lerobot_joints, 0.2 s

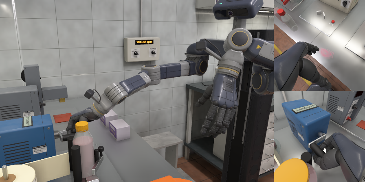R joints -9 86 -89 22 45 -63 114, 789 -43 101, 45 26 -85, 51 -86 0, 1, tips 20 37 122, 16 59 124, 6 46 61, -10 43 56, -22 42 51. L joints 67 101 -63 109 87 -99 114, 458 260 246, 17 -47 -87, -46 -82 35, 96, tips 15 12 123, 21 -106 124, 4 -106 125, -13 -107 122, -28 -104 102. Torso joints 522. Camera 899 719 492, -42 -87 -27, -90 44 0
{"right_j1.pos": -9.4, "right_j2.pos": 86.1, "right_j3.pos": -89.4, "right_j4.pos": 22.1, "right_j5.pos": 45.0, "right_j6.pos": -63.4, "right_j7.pos": 113.7, "right_grip.pos": 1, "right_thumb_x.pos": 19.8, "right_thumb_y.pos": 37.3, "right_thumb_z.pos": 122.0, "right_index_x.pos": 15.9, "right_index_y.pos": 59.4, "right_index_z.pos": 123.7, "right_middle_x.pos": 6.4, "right_middle_y.pos": 46.3, "right_middle_z.pos": 61.3, "right_ring_x.pos": -10.1, "right_ring_y.pos": 43.3, "right_ring_z.pos": 55.8, "right_little_x.pos": -22.0, "right_little_y.pos": 41.7, "right_little_z.pos": 51.0, "left_j1.pos": 67.1, "left_j2.pos": 101.0, "left_j3.pos": -62.6, "left_j4.pos": 108.8, "left_j5.pos": 87.2, "left_j6.pos": -99.1, "left_j7.pos": 113.8, "left_grip.pos": 100, "left_thumb_x.pos": 15.0, "left_thumb_y.pos": 12.0, "left_thumb_z.pos": 123.1, "left_index_x.pos": 21.1, "left_index_y.pos": -105.7, "left_index_z.pos": 124.2, "left_middle_x.pos": 4.0, "left_middle_y.pos": -106.2, "left_middle_z.pos": 125.3, "left_ring_x.pos": -12.6, "left_ring_y.pos": -106.9, "left_ring_z.pos": 121.6, "left_little_x.pos": -28.2, "left_little_y.pos": -104.4, "left_little_z.pos": 102.2, "t1.pos": 522.1}

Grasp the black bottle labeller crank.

{"right_j1.pos": -6.3, "right_j2.pos": 88.9, "right_j3.pos": -88.3, "right_j4.pos": 26.6, "right_j5.pos": 44.8, "right_j6.pos": -66.4, "right_j7.pos": 112.5, "right_grip.pos": 0, "right_thumb_x.pos": 16.9, "right_thumb_y.pos": 44.6, "right_thumb_z.pos": 119.6, "right_index_x.pos": 18.3, "right_index_y.pos": 47.4, "right_index_z.pos": 119.0, "right_middle_x.pos": 6.4, "right_middle_y.pos": 45.3, "right_middle_z.pos": 62.4, "right_ring_x.pos": -10.2, "right_ring_y.pos": 43.4, "right_ring_z.pos": 55.6, "right_little_x.pos": -21.6, "right_little_y.pos": 41.7, "right_little_z.pos": 51.0, "left_j1.pos": 67.3, "left_j2.pos": 100.9, "left_j3.pos": -62.6, "left_j4.pos": 108.9, "left_j5.pos": 87.2, "left_j6.pos": -99.1, "left_j7.pos": 113.8, "left_grip.pos": 100, "left_thumb_x.pos": 15.0, "left_thumb_y.pos": 12.0, "left_thumb_z.pos": 123.1, "left_index_x.pos": 21.1, "left_index_y.pos": -105.7, "left_index_z.pos": 124.2, "left_middle_x.pos": 4.0, "left_middle_y.pos": -106.2, "left_middle_z.pos": 125.3, "left_ring_x.pos": -12.6, "left_ring_y.pos": -106.9, "left_ring_z.pos": 121.6, "left_little_x.pos": -28.2, "left_little_y.pos": -104.4, "left_little_z.pos": 102.2, "t1.pos": 522.4}
